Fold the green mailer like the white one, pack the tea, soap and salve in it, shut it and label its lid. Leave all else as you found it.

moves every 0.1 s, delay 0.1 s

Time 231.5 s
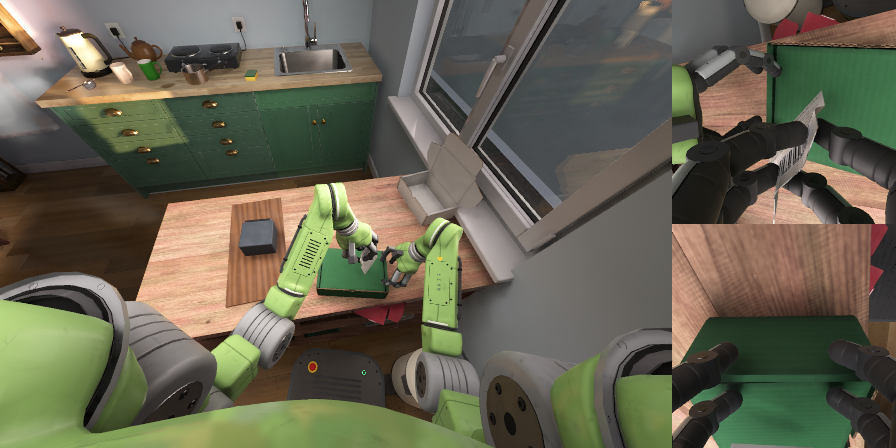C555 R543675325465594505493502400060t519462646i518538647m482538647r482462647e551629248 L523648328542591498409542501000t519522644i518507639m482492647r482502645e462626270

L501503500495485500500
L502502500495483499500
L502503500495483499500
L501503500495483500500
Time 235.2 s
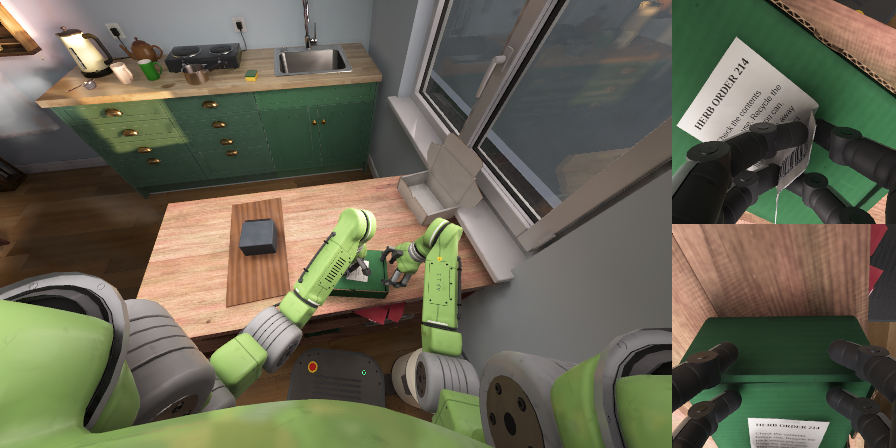C555 R543675325465594504493502400060t519462646i518538647m482538647r482461646e551629249 L510673329496600503412498452000t519522644i518507639m482492647r482503645e466629269

L498503500499500496500
Rr500496501 L497501500499500493500m500520490
L495499500498500490500
Rr500496501 L494498500498500490500i500501499
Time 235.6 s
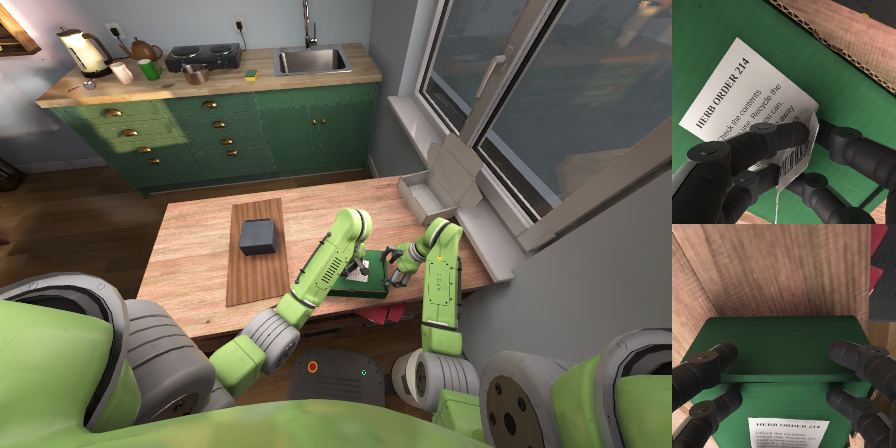C555 R543675325465594505493502400060t519462646i518538647m482538647r482462647e551629248 L509673329504600503412504452000t519523645i518508639m482492647r482503645e463630267

L495497500499500492500
L497499500499500494500
hold
L499500500
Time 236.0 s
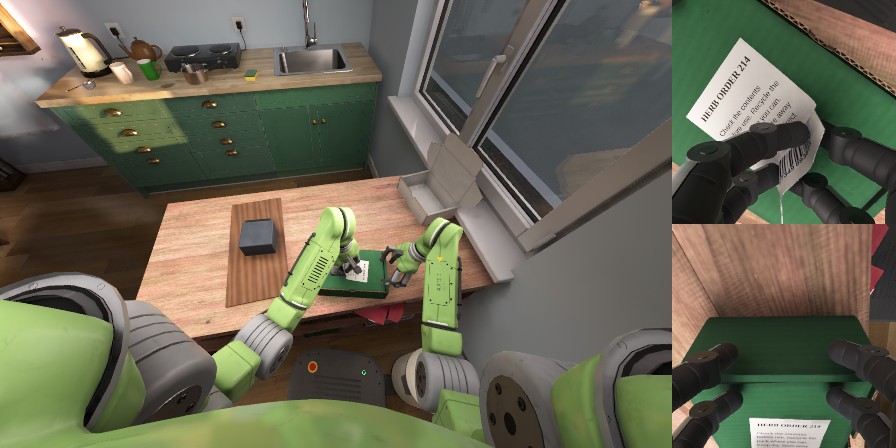C555 R543675325465594504494502400060t519462646i518538647m482538647r482462646e551629248 L508672329514599501413513452000t519523644i518508639m482492647r482503645e460631265

L499500500500500500500
hold
L500500500500500501500m500511496r500490496
L500500500500500502500t500501500i500500501m500501500r500499500
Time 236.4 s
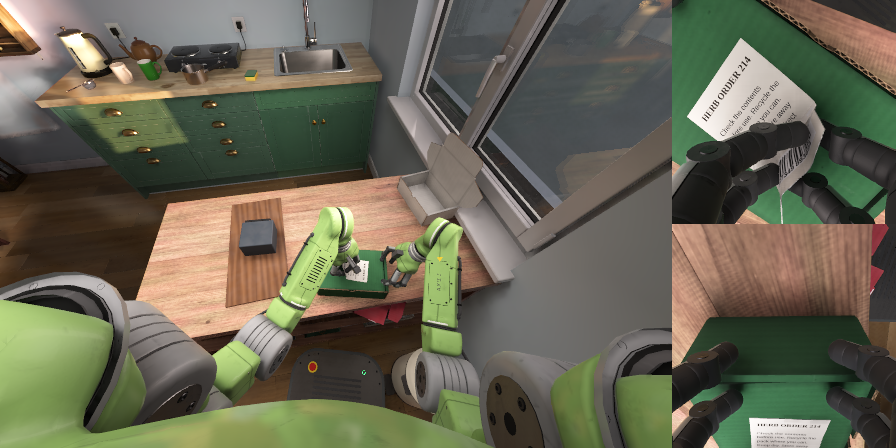C555 R543675325465594504494502400060t519462646i518538647m482538647r482462646e551629248 L508672329514599501413513453000t519523644i518508639m482492647r482503645e460631265

Rr500496502 L500501499500500503500i500499500m500499500r500501500
L501503499500500503500t500502500i500498500m500499500r500502500
L501504498500500504500t500503500i500497500m500499499r500503500
L501504498500500504500t500503500i500496500m500498499r500504500
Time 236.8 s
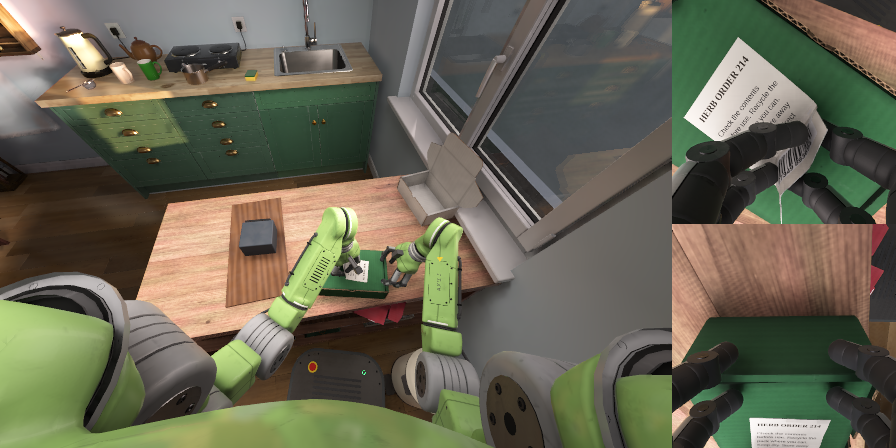C555 R543675325465594505493502400060t519462646i518538647m482538647r482462647e551629248 L508672328509600502412508453002t519524644i518506639m482489647r482503645e462631266

L501504498500500504500t500512501i500482504m500487499r500517501
L500504497500500504500t500521502i500468506m500474498r500533501
Rr500495501 L499504496499499505500t500531501i500464506m500474499r500546500
L498505496499499505500t500534500i500467504m500478500r500541500
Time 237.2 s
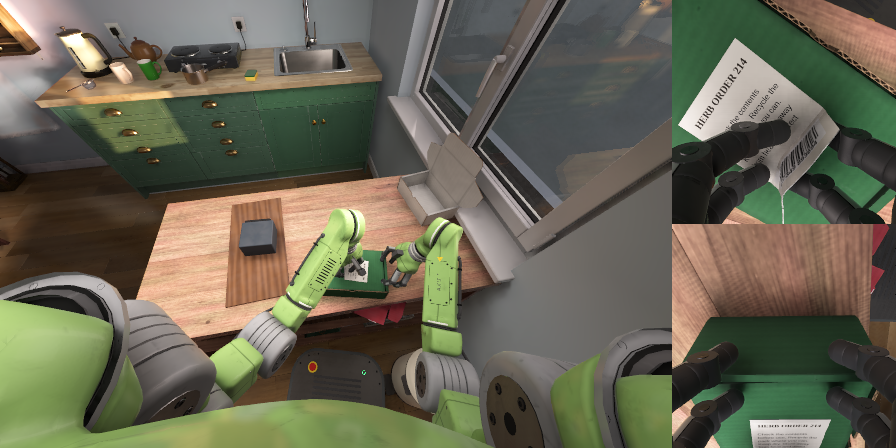C555 R543675325465594505494502400060t519462646i518538647m482538647r482463647e551629248 L508674328503600502412503453038t518538646i518484644m482473646r482521645e463630266

L499502498500500504500t500512500m500484501r500523500
Rr500495501 L499502499500500503500t500497501i500485501m500486501r500504501
L498502499500500503500t500490502i500487501m500489501r500495502
L498503499t500492500i500488500
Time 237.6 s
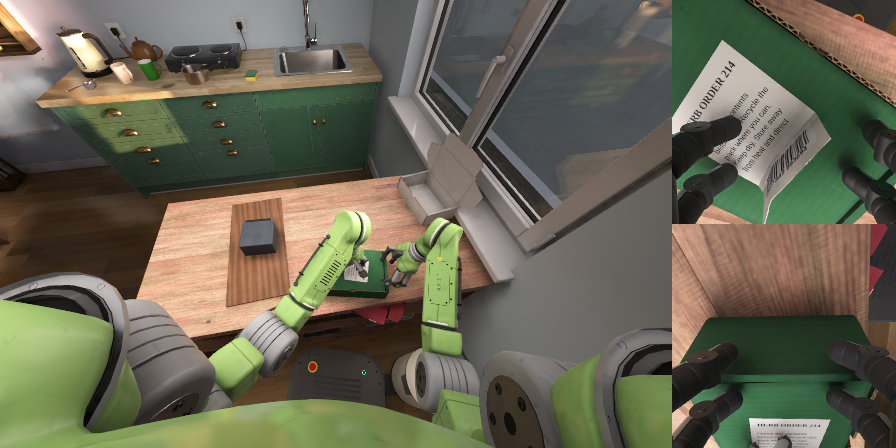C555 R544675325465594505493502400060t519462646i518538647m482538647r482462646e551629249 L508674327498600503412499452077t518554647i518461646m482455646r482548646e464629267

L498503499t500494500i500489500m500494500
L498503499t500495500i500490500r500498500
L498503499t500496500m500497500
L498503499t500496500m500499501
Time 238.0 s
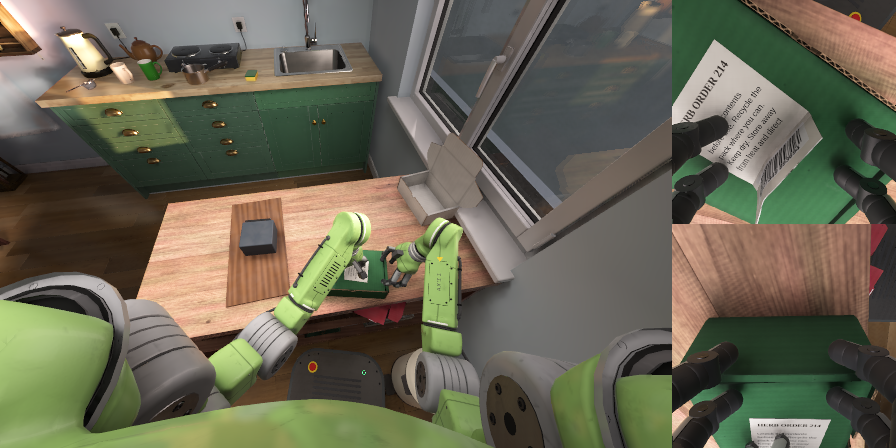C555 R544675325465594505493502400060t519462646i518538647m482538647r482462646e551629248 L507674327497600503412499452077t518547647i518454646m482451646r482544647e463630266

L498503499i500496501m500501501
L498503499i500497501m500503501
L497503499i500499501m500505500
L497503499i500500501m500506500
